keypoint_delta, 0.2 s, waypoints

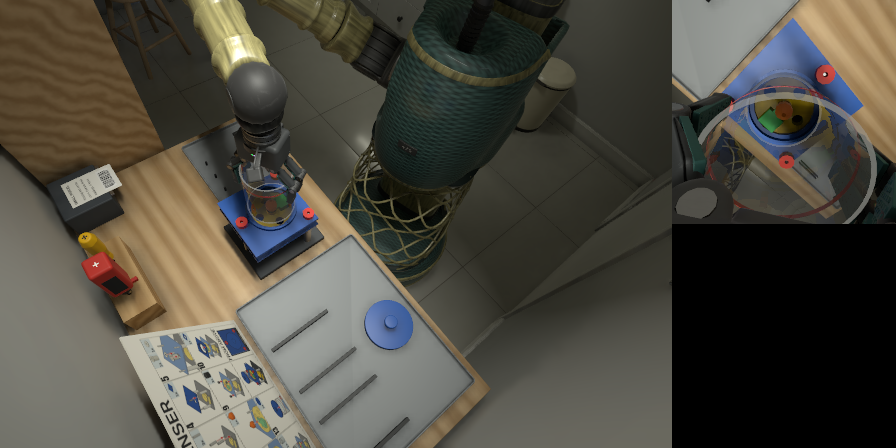R -78 642 429, 0 100 0, -93 0 37, 101. Camera 879, 8 88 47, 100 -9 0

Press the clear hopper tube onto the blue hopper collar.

R499510500485499506515499494
